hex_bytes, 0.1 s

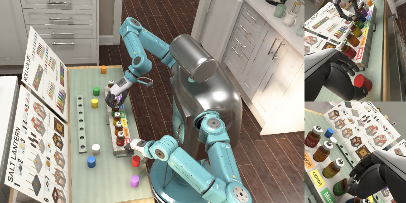R -47 881 895, -9 99 -5, -83 -10 -54, 19, tips 16 28 124, 21 62 125, 3 62 126. L 63 939 662, -5 100 5, 79 7 -60, 41, tips 16 -18 124, 22 -74 126, 4 -74 126. Base. Camera 996, 9 68 73, 99 -13 0

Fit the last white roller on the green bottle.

800800800800800800C6A7FF7E38048008008008008008007FF7F9824800800800A9180B7F0800800810800800812800800800800
